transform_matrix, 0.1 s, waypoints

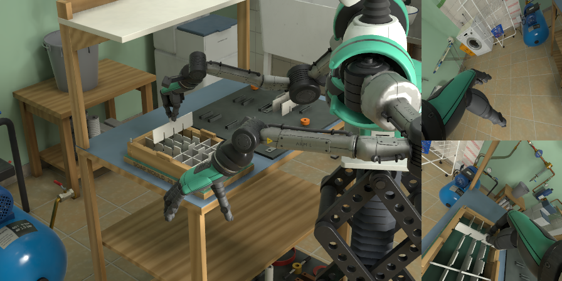R 587 -213 953, 3 -2 -100, 83 -56 3, 0, tips 15 41 125, 16 54 126, 7 44 64, -10 42 57, -22 41 52. L 336 450 1069, 0 0 -100, -100 0 0, 96, tips 15 12 123, 21 -106 124, 4 -106 125, -13 -107 122, -28 -104 102. Base. Camera 46 1548 1833, 21 -86 -47, -98 -22 -3
right matrix: 0.564 0.825 0.027 0.587 0.826 -0.564 -0.018 -0.213 0.001 0.032 -0.999 0.953; gripper: 0.000; thumb: 0.015 0.041 0.125; index: 0.016 0.054 0.126; middle: 0.007 0.044 0.064; ring: -0.010 0.042 0.057; little: -0.022 0.041 0.052
left matrix: 0.000 -1.000 0.003 0.336 -1.000 0.000 -0.001 0.450 0.001 -0.003 -1.000 1.069; gripper: 0.096; thumb: 0.015 0.012 0.123; index: 0.021 -0.106 0.124; middle: 0.004 -0.106 0.125; ring: -0.013 -0.107 0.122; little: -0.028 -0.104 0.102
base: 0.000 0.000 0.000

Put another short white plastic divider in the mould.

right matrix: 0.563 0.826 0.032 0.590 0.826 -0.563 -0.015 -0.210 0.005 0.035 -0.999 0.941; thumb: 0.016 0.048 0.122; index: 0.018 0.046 0.123; ring: -0.010 0.041 0.058; little: -0.021 0.041 0.052
left matrix: 0.001 -1.000 0.000 0.337 -1.000 -0.001 0.000 0.448 0.000 0.000 -1.000 1.069
base: 0.000 0.000 0.001
